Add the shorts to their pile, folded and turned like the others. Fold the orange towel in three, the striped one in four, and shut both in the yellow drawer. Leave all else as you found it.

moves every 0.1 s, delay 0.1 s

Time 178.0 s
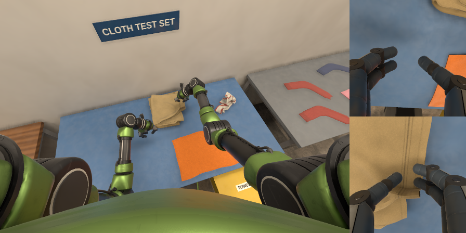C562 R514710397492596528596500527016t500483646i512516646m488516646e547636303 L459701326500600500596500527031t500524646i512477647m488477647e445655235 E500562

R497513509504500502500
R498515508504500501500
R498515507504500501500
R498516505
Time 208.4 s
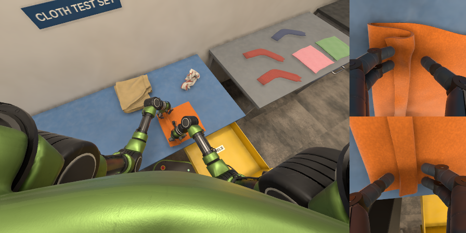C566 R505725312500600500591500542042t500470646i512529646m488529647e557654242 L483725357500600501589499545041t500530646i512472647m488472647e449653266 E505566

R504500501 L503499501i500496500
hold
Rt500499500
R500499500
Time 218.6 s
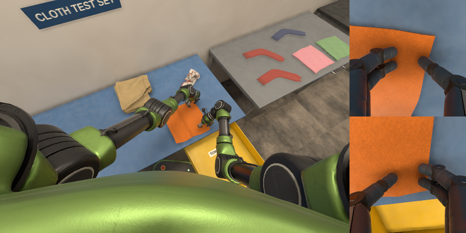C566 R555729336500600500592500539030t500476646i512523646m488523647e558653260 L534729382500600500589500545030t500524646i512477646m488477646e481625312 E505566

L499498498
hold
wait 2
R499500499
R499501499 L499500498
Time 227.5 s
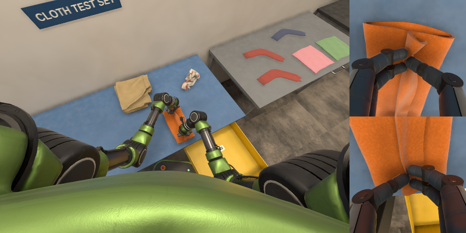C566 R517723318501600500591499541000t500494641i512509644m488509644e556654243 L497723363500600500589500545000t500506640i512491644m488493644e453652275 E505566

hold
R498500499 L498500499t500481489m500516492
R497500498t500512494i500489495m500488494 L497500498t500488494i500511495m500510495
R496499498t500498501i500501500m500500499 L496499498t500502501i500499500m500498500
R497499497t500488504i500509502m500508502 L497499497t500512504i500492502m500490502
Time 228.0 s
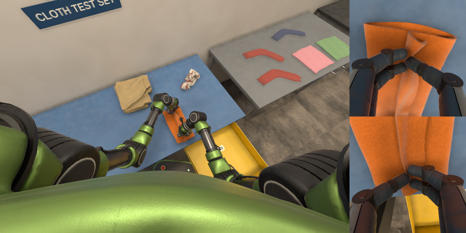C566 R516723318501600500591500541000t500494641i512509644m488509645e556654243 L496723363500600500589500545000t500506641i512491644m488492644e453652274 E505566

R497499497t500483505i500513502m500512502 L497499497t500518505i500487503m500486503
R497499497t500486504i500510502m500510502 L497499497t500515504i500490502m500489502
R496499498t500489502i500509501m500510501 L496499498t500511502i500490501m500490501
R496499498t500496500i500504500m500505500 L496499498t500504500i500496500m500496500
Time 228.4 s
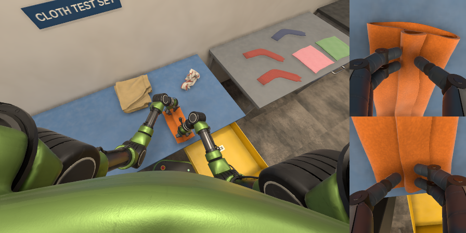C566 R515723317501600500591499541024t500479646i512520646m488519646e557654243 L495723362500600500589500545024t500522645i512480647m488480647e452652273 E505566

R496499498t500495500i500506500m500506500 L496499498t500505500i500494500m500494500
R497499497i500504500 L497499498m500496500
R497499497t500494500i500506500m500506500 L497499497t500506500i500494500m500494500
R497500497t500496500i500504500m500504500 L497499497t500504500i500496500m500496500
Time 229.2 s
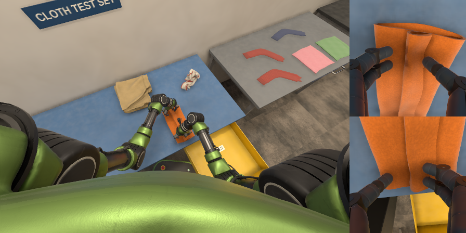C566 R513723316501600500591499541046t500468646i512531647m488531647e557654242 L493723361500600500589500545046t500532645i512469647m488469647e451652272 E505566

R496499497t500494500i500506500m500506500 L497499498t500506500i500494500m500494500
R496499497t500496500i500503500m500503500 L497499498t500504500i500496500m500497500
R496499498t500494500i500506500m500506500 L497499498t500506500i500494500m500494500
R497499498t500496500i500504500m500504500 L497499497t500503500m500496500
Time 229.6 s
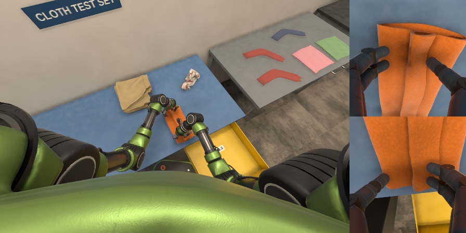C566 R512723315501600500591499541056t500463646i512536647m488536647e557654242 L492723361500600500589500545057t500537645i512464647m488464647e451652271 E505566

R497499498t500494500i500506500m500506500 L496499497t500506500i500494500m500494500
R497499497t500497500 L496499497t500504500i500496500
R496499497t500494500i500506500m500506500 L496499497t500506500i500494500m500494500
R496499497t500496500 L497499498
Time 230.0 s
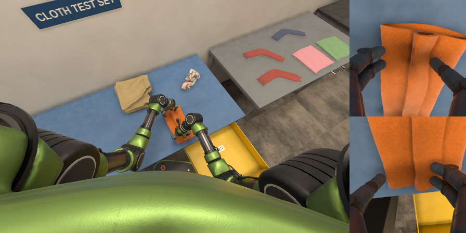C566 R511723315501600500591499541067t500457646i512542647m488542647e557654242 L490723360500600500589500545068t500543646i512458647m488459647e451653270 E505566

L498499498
hold
hold
R500500499
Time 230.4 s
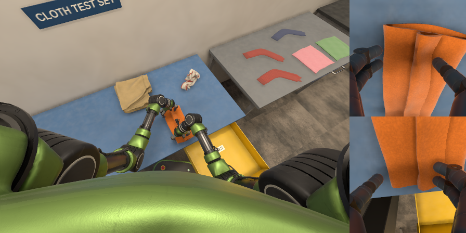C566 R510723314501600500591499541074t500454646i512545647m488545647e557654242 L490723360500600500589500545074t500546645i512455647m488455647e450653270 E505566

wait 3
R504500502 L503499499
R507500506 L506500499
R510500509 L510500499
R511500510 L511501499
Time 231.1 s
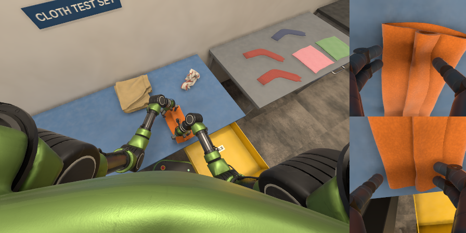C566 R512723316500600500591500541074t500454646i512545647m488545647e557654243 L491723360500600500589500545074t500546645i512455647m488455647e451653270 E505566

R510500510500499500500 L510501498
R508501510 L508502497
R505503508 L505504497
R502506506 L503506497
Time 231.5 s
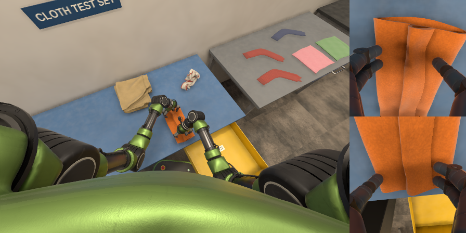C566 R514723319500600500591500542074t500454646i512545647m488545647e556654245 L494724359500600500589500545074t500546645i512455647m488455647e451652270 E505566

R501508503 L502508498
R499509502 L501508498
R498507500 L499506498
R495504499 L497503497
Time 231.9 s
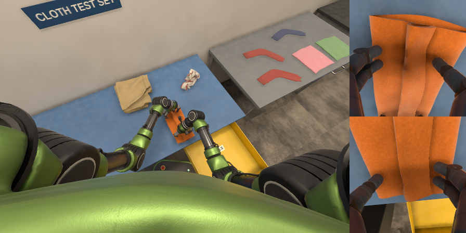C566 R514726320500600500591500542074t500454646i512545647m488545647e555654247 L495726359500600500589500545074t500546645i512455647m488455647e452652271 E505566

R494501497 L494501496
R492500495 L493500495
R491500494 L491499495
R490500494 L491499494
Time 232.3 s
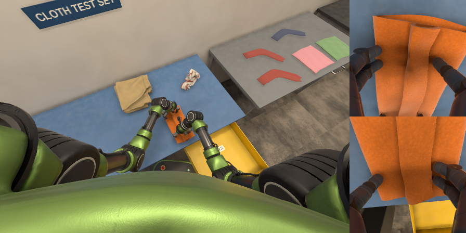C566 R512727319501600500591500542074t500454646i512545647m488545647e555654247 L493727358500600500589500545074t500546645i512455647m488455647e451653269 E505566

R490500494 L490500494
R489499494 L490500494
R489499493 L490499494
R489499493 L489499494
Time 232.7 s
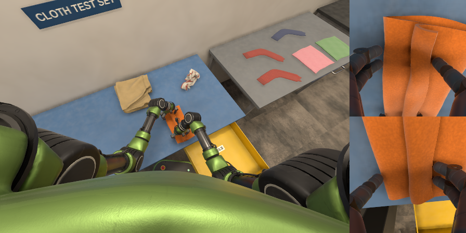C566 R509727318501600500591499542074t500454646i512545647m488545647e555654246 L489727356500600500589499545074t500546645i512455647m488455647e450653267 E505566

R489500493 L489500494
R489500494 L490500494
R490500494 L491499495
R491499494 L491499495
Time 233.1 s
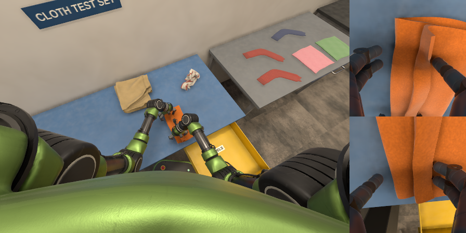C566 R505727316501600500591499542074t500454646i512545647m488545647e555654246 L486727355500600500589500545074t500546645i512455647m488455647e449653264 E505566

R492499495 L492500495
R494499496 L493500495
R496500497
hold
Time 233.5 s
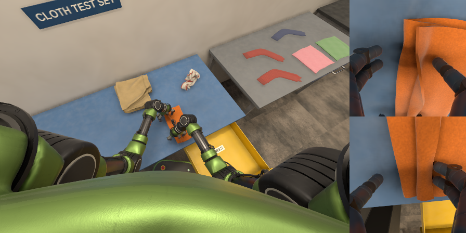C566 R503727315501600500591499542074t500454646i512545647m488545647e556654246 L484727353500600500589500545074t500546645i512455647m488455647e448654263 E505566

hold
hold
R500499499
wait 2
R498500498 L499499498
R496500497 L497499498
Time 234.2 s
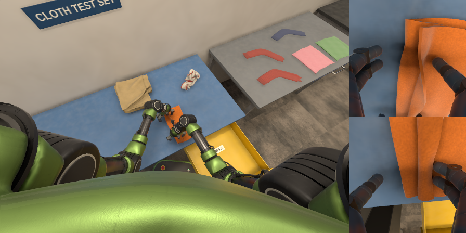C566 R503727314500600500591500542074t500454646i512545647m488545647e556654246 L484727353500600500589500545074t500546645i512455647m488455647e448654263 E505566

R493500496 L495499496
R492499495 L493499496
R491499495 L492499495
R490499494 L491499495
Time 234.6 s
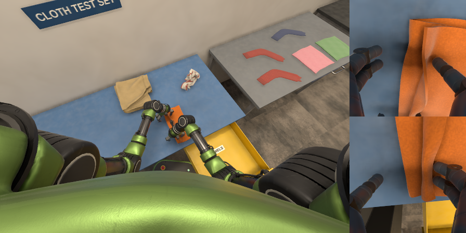C566 R500727313501600500591499542074t500454646i512545647m488545647e555654246 L482727352500600500589500545074t500546645i512455647m488455647e448654261 E505566

R490500494 L492499495
R491500494 L492499495
R492500495 L493499496
R493499496 L494499496
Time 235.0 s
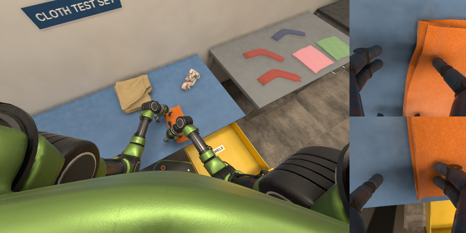C566 R497727312501600500591499542074t500454646i512545647m488545647e555654246 L479726351500600500589499545074t500546645i512455647m488455647e447654260 E505566

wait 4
R500500499
hold
hold
R500501499
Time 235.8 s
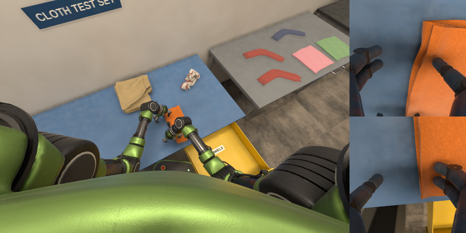C566 R496727311500600500591500542074t500454646i512545647m488545647e555654246 L478726351500600500589500545074t500546645i512455647m488455647e447654259 E505566

hold
hold
hold
R500496499 L499496499
R498492498 L498492498
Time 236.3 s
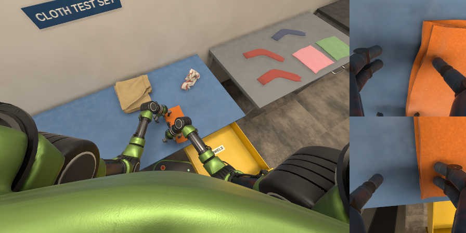C566 R496727311500600500591500542074t500454646i512545647m488545647e555654246 L478726351500600500589500545074t500546645i512455647m488455647e447654259 E505566

R498487497 L497487497
R497485497 L497485497
R498483498 L498483497
R499482499 L499482499
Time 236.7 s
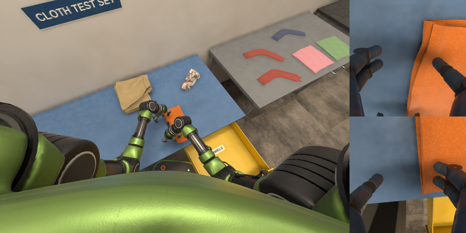C566 R495723311500600500591500542074t500454646i512545647m488545647e556654245 L477722350500600500589500545074t500546645i512455647m488455647e447654257 E505566

R501481500 L501481500
R503481501 L503481501
R505481501 L505480502
R507481502 L507480503
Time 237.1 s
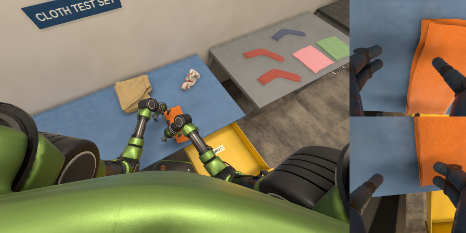C566 R496717311500600500591500542074t500454646i512545647m488545647e556654245 L478716350500600500589500545074t500546645i512455647m488455647e447654257 E505566

R509482503 L509481504
R511483504 L511483504
R512484505 L512484505
R512485506 L513485505499500500500
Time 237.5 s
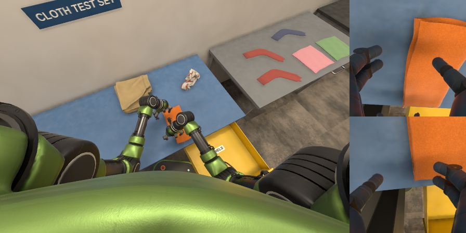C566 R499711313500600500591500542074t500454646i512545647m488545647e556654244 L481710352500600500589500545074t500546645i512455647m488455647e447654259 E505566

R512487505 L512487505
R511489505 L511489505
R508493503 L508493503
hold
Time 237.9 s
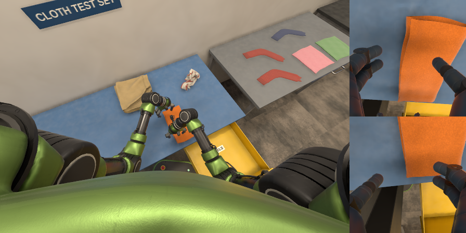C566 R503707314500600500591500542074t500454646i512545647m488545647e556654244 L484707354500600499589500545074t500546645i512455647m488455647e448654262 E505566

hold
hold
hold
R503496503501502500500t500501500i500499500m500499500 L496497507500499500500i500501500m500501500
R506493506501504500500 L491495514500498500500t500499500
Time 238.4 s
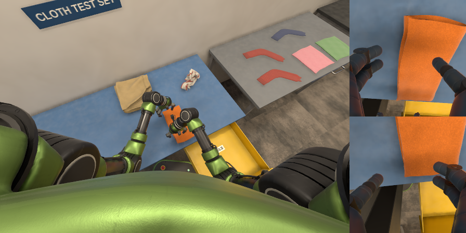C566 R503707315500600500591500542074t500454646i512545647m488545647e556654244 L485706354500600499589500545074t500546645i512455647m488455647e448654263 E505566

R509490510501505501500t500505500i500496500m500496500 L487492521500497500500t500495500i500504500m500504500
R510488511500506501500t500502500i500498500m500498500 L485492523500496500500t500498500i500502500m500502500
R511487512500506501500t500507500i500494500m500494500 L483490525501495500500t500493500i500505500m500505500
R512487512500506500500t500501500i500499500m500499500 L482489525501495500500t500499500i500501500m500501500
